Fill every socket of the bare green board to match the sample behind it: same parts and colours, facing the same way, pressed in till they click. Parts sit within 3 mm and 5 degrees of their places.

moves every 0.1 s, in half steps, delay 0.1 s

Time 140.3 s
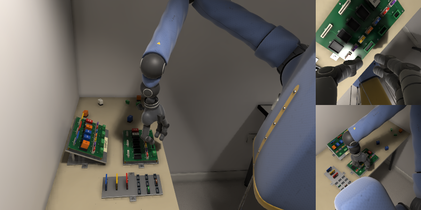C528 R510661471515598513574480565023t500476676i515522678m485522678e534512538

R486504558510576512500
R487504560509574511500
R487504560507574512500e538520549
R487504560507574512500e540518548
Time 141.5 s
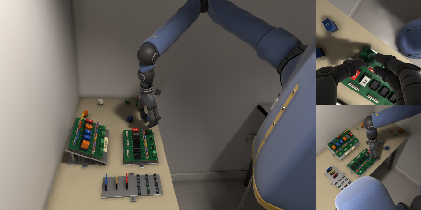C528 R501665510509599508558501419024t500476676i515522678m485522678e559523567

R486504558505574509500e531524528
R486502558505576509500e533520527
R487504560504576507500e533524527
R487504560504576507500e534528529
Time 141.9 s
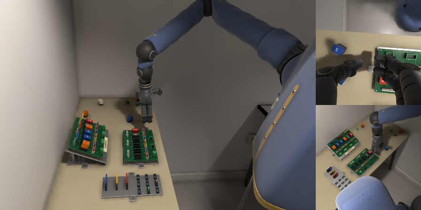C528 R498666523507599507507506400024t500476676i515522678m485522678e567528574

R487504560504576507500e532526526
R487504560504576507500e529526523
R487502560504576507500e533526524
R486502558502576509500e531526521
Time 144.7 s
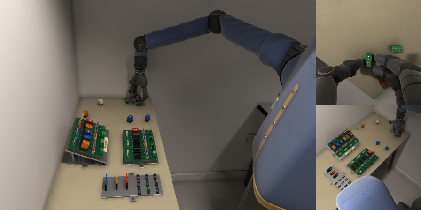C528 R485678589500600500425500566024t500476676i515522678m485522678e586550587

R502502496
hold
hold
hold
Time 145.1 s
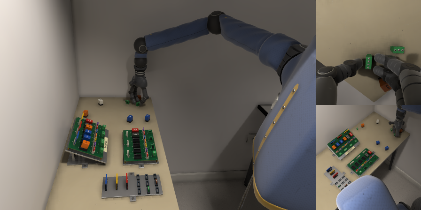C528 R485679589500600500425500566024t500476676i515522678m485522678e585551587

hold
R500496497
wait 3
Rt500504500i500494499m500495500
hold
Rt500504500i500494500
Rt500504500i500495500m500495500
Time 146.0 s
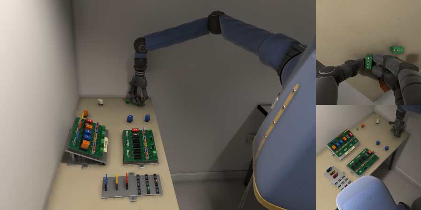C528 R485679589500600500425500566016t500479676i515518678m485519678e585551587

Rt500504500i500496500m500495500
Rt500504500i500495500
Rt500501499i500499499m500499499
Rt500506497i500496498m500496498
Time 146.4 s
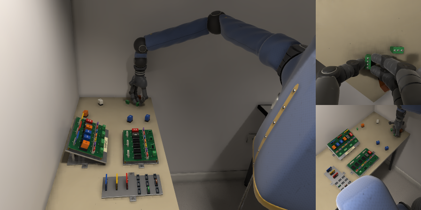C528 R485679589500600500425500566011t500482677i515515679m485516678e585551587

Rt500510496i500493497m500493497
Rt500511496i500491497m500492497
hold
Rt500510496m500491497
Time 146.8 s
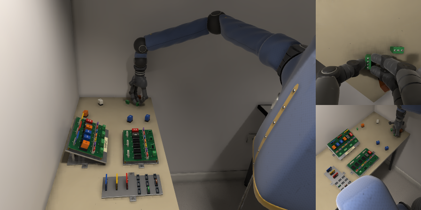C528 R485679589500600500425500566009t500483676i515514678m485515678e585551587

hold
hold
R502484496
R502472493
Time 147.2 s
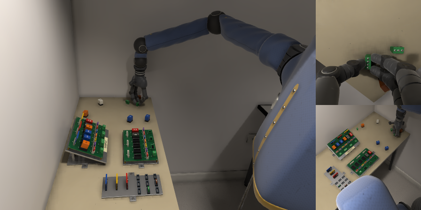C528 R485679589500600500425500566009t500483676i515514678m485515678e585551587

R504462468
R510460437
R515456409500494500500e504480499
R518456394500486500500e499474496
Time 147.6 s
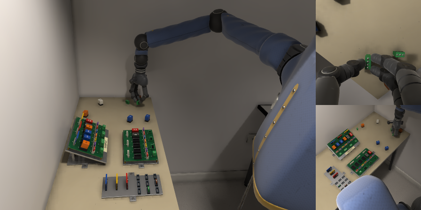C528 R486672580499600500424499565009t500483676i515514678m485515678e587549588

R522464383500478500500
R525476377499472498500
R528490378499470498500
R528498378497470500500e485496494
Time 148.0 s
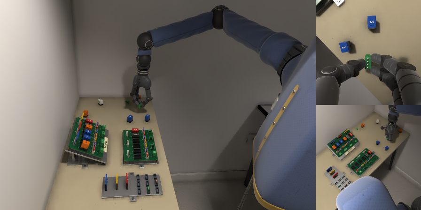C528 R490666556499600501414499552009t500483676i515514678m485515678e588544588

R528500378498470501500e480492491
R530498376498470501500
R531500375500470500500
R530500376499470498500e455500480
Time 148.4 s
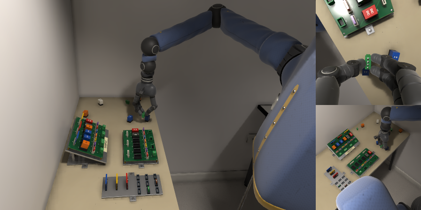C528 R496666532498600501405498532009t500483676i515514678m485515678e583542585

R528498378499470498500e454494479
R530498376498472501500e450496474
R531500378498472501500e443502469
R531500378500470500500e436498464
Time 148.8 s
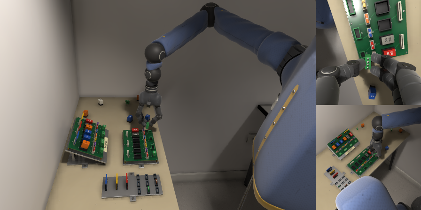C528 R502666506497600500401497512009t500483676i515514678m485515678e573541580

R529502379500470500500e433502460
R529502385500472500500e433504457
R521506410498480501500e446506464
R516512438497486500500
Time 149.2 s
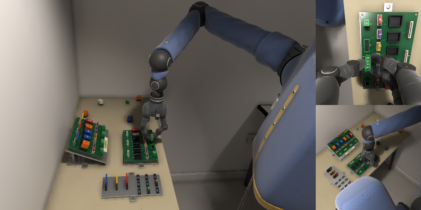C528 R507667483496600501400496491009t500483676i515514678m485515678e558540571

R510508468
hold
R503498497500500500500
hold
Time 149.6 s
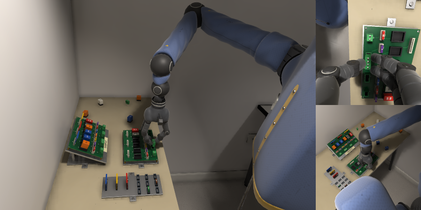C528 R509669477496600499401496487009t500483676i515514678m485515678e552541567

R500498497
R499504498499502498500
R497510500
R499514498
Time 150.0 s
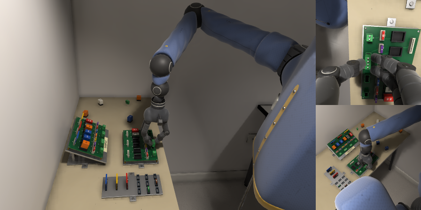C528 R509670477497600499401497488009t500483676i515514678m485515678e552542567

R499512498
R500506497
hold
R502500499
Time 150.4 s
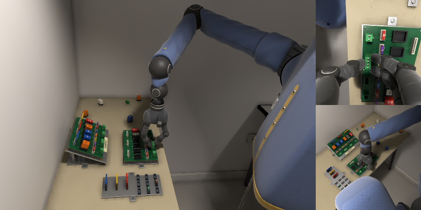C528 R508672477497600499401497488009t500483676i515514678m485515678e552544567

hold
Rt500513495i500489495m500490496
R502504499t500521490i500482492m500483493
R500508497t500525487i500479490m500479490
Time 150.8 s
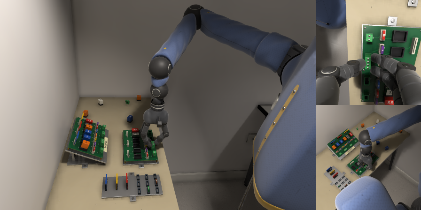C528 R508672477497600499401497488008t500483676i515514678m485515678e552544567

R500510497t500526487
R502514499t500525488m500479491
R502516499
R502516499i500479491
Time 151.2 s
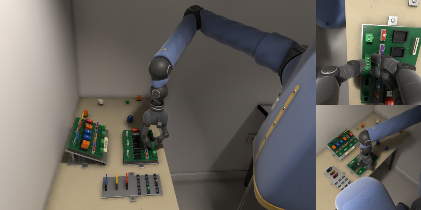C528 R508673477497600499401497488007t500484675i515513677m485514677e552545567

R502512499
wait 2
R503504497t500513494i500489496m500489496
R503500497t500501500i500499500m500499500
R503498497t500499500i500501500m500501500
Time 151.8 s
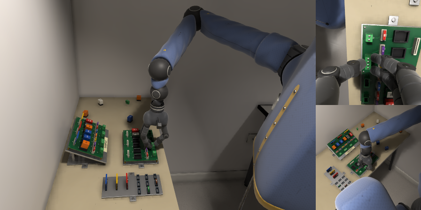C528 R508674477497600499401497488008t500484675i515514677m485515677e551546567

R503496497
R503488497
R503480497
R503482497i500498499m500498499
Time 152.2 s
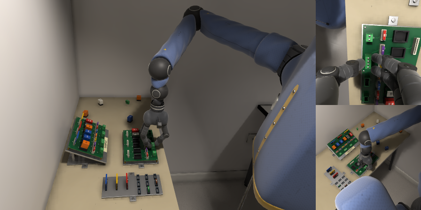C528 R508673477497600499401497488012t500482676i515516678m485517678e552545567

Rt500502500i500499500m500499500
Rt500500501i500502500m500501500
Rt500499501m500502501
R500496497t500498501
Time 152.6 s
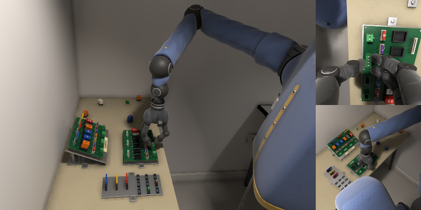C528 R509671477497600499401497488010t500483676i515515678m485516677e552544568

R500492497i500502501
R502486499502498499500
R498474507502488499500t500499500e511478504
R493464519500472500500
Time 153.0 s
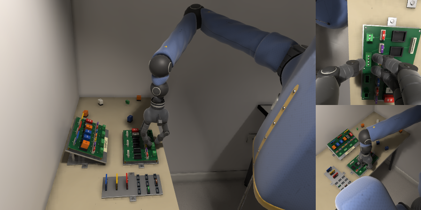C528 R509669478498600499401498487013t500482676i515518678m485517678e552543567

R488468536501450502500
R486480548503434500500
R484492552504426499500e532486520
R481494552503424500500e531488518
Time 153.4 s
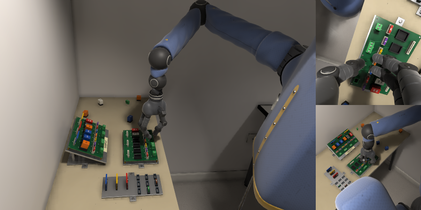C528 R506664486498600499413497451014t500481676i515518678m485517678e558538571

R481494549503424500500e531490518
R485496551503424500500e531494518
R484498552503424500500e530496517
R481494552504424502500e528490515
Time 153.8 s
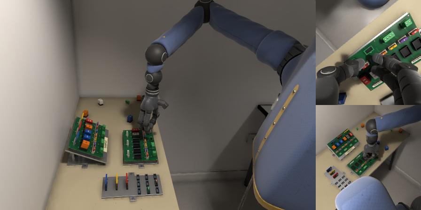C528 R502664497498600499452498413014t500481676i515518678m485517678e564536574

R482496554504424502500e526492512
R483496551503424500500
R483496551503424500500
R481496552503424500500e518494509
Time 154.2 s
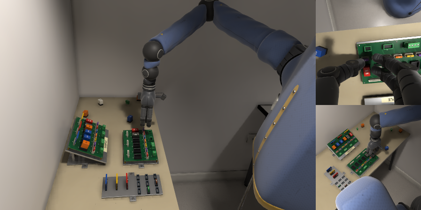C528 R498664508499600499504499400014t500481676i515518678m485517678e570534577

R482494554503424500500e520486509
R484496552503424500500e516490507
R484496552504424502500e515492506
R483496551504424502500e517510512
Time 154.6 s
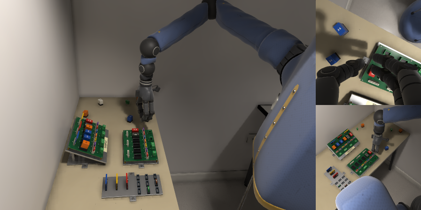C528 R495664520499600499556500417014t500481676i515518678m485517678e573531578

R483496551503424500500e518524516
R484496552503424500500
R482494554503424500500
R483494551503424500500
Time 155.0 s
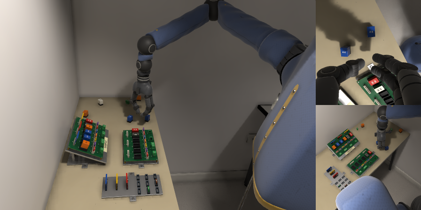C528 R491663532499600499591501459014t500481676i515518678m485517678e577533580

R483494551503424500500e507506505
R483496551503424500500e510518509
R484498552503424500500
R482496554503424500500
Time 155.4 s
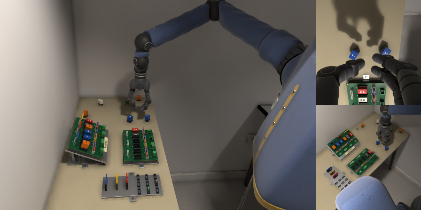C528 R487663543500600499599501512014t500481676i515518678m485517678e578533581

R481494552501424502500e503506503
R483496551501424502500e506518508
R485496551503424500500
R484496552503424500500
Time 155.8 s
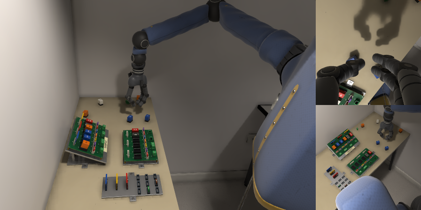C528 R483663554499600499578501562014t500481676i515518678m485517678e580534582

R483494551503424500500e497516503
R483494551503426500500e494522502
R484498552503426500500e489506496
R483498551503426500500
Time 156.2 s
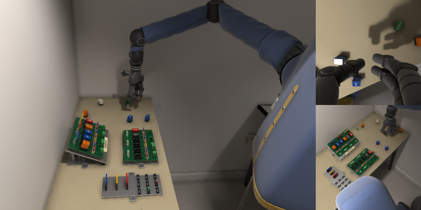C528 R479663565500600500535500594014t500481676i515518678m485517678e579536582

R486502546502434499500
R488508539500448500500
R492506522501470502500
hold
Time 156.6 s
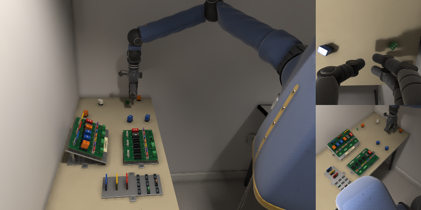C528 R476665575500600499492501600014t500481676i515518678m485517678e576534581

hold
hold
R500496497500500500500
hold
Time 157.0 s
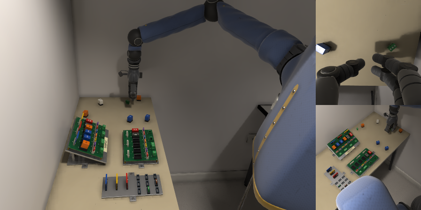C528 R476665575500600500491500600014t500481676i515518678m485517678e577534581

R495502504500514500500t500495500i500505500m500505500
R486510514500540500500
R478518524500562500500
R474522532500572500500
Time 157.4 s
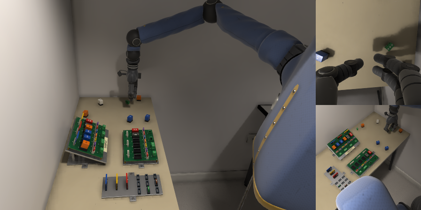C528 R474666578500600500509500600022t500477676i515522678m485521678e575536580

R475520536500574500500m500501500
R478518539501574502500e476536494
R483516545501558502500
R487512550501530502500
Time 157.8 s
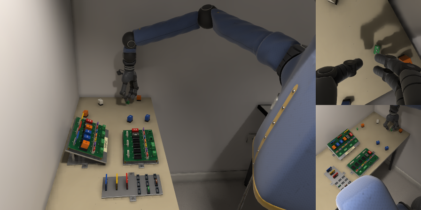C528 R469671586500600500558500582024t500476676i515523678m485522678e571543579

R491506542
R497502521
hold
hold
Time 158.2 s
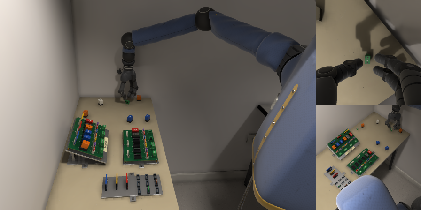C528 R467674593500600499564500577024t500476676i515523678m485522678e568546579

hold
R501506494500496500500
R499518493500494500500
R501524494
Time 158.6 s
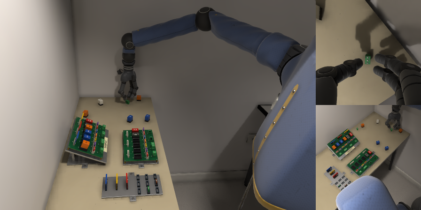C528 R467675593500600500562500578024t500476676i515523678m485522678e568547579

R502520496
R502510496
hold
hold
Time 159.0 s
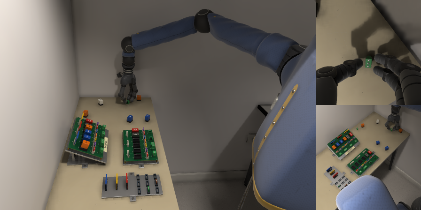C528 R467679593500600500561500579024t500476676i515523678m485522678e567549578

hold
Rt500504500i500494500m500495500
hold
Rt500504500i500494499m500495500
Rt500504500i500494499m500495500
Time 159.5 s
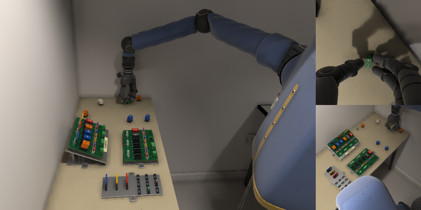C528 R467679592500600500561500579016t500479676i515518679m485519678e567549578

Rt500504500i500494500m500495500
Rt500504500m500495500
Rt500499500i500501500m500498500
Rt500503499i500498499m500497499
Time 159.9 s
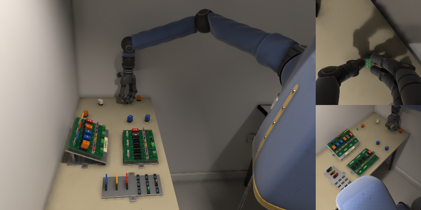C528 R467679592500600500561500579010t500482677i515514679m485515679e567549578

Rt500507497i500495497m500495497
Rt500511496i500492497m500493497
Ri500493497
hold
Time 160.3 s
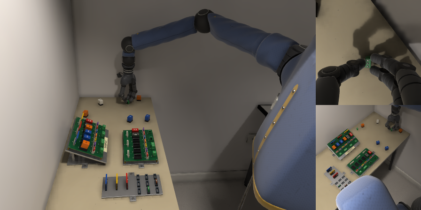C528 R467679592500600500561500579008t500483676i515514678m485514678e567549578

hold
R502484499
R504474492
R506468461
R511470429500504500500
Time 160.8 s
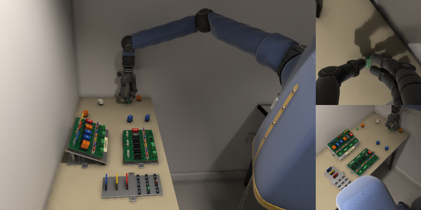C528 R467677592500600500561500579008t500483676i515514678m485514678e568548579

R513474416500526500500
R517480421500550500500
R519484429500566500500e511508507
R519486435497574500500e511508507
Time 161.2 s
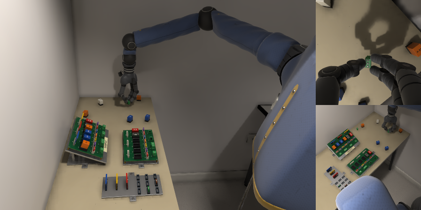C528 R470672577499600501574500567008t500483676i515514678m485514678e572546580

R521488438497576500500
R524490438497576500500
R526492437497576500500
R527490439498578501500
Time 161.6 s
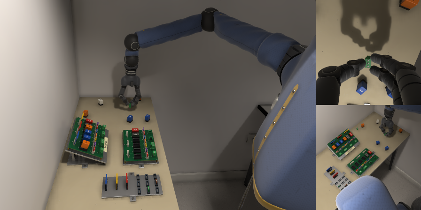C528 R474670564499600500598501520008t500483676i515514678m485514678e575548582

R528492437498578501500e508498504
R530492439497576500500e502484499
R528490440497576500500e504496502
R528492440497576500500e507510505
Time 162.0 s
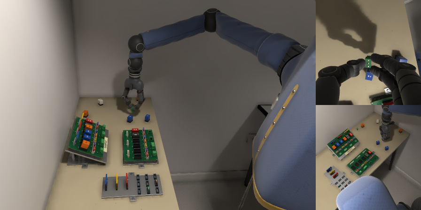C528 R479669552498600500594502465008t500483676i515514678m485514678e577548584

R528494440497576500500e501508502
R528492440497578500500e499490498
R530492439497578500500e499490498
R530492439497576500500e500496500
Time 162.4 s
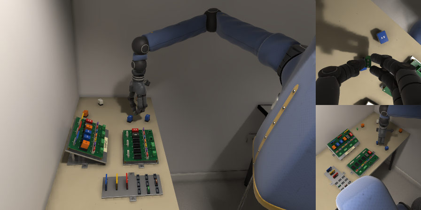C528 R485668540498600500561502421008t500483676i515514678m485514678e578547584

R530492439497576500500
R528492440497576500500e493508498
R528494440496576501500e493488495
R528494440496576501500e492482494
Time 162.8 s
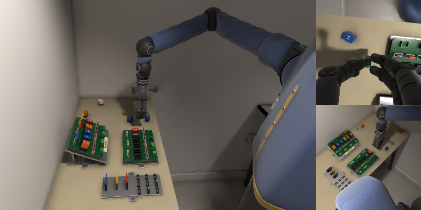C528 R491666528498600501510501401008t500483676i515514678m485514678e577547583

R528492437497576500500e486496493
R530492439496578498500e489510496
R528492440494578499500e493512498
R530494439496576501500e488514495
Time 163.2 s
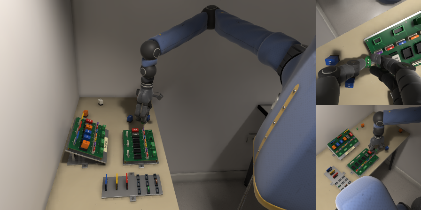C528 R496665516497600500456499410008t500483676i515514678m485514678e575545582

R530492439497576500500e481492490
R528494437497576500500e477474485
R527496439497578500500e478484487
R527502441494574499500e481508490
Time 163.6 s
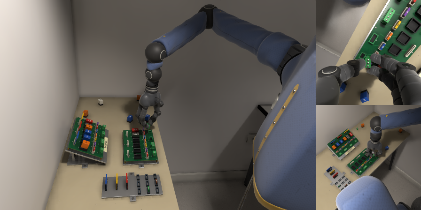C528 R502665504496600500416497446008t500483676i515514678m485514678e570543579

R523516452496556498500
R517528467497534500500
R510522481500516500500
R505506491
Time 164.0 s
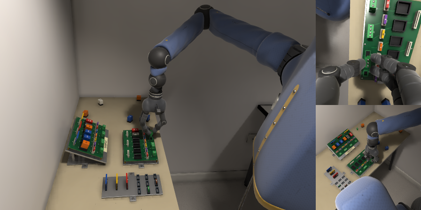C528 R506668494497600500401497485008t500483676i515514678m485514678e565545577

R502496496
hold
R502498499
R499504498499496498500
